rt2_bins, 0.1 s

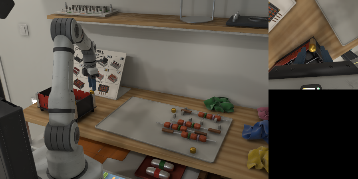R 498 289 1017, 1 0 -100, -40 -91 0, 44. Base. Camera -457 -775 1638, 71 57 -42, 61 -79 -3

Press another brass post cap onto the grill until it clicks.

0 137 114 130 128 128 129 150 128 128 128
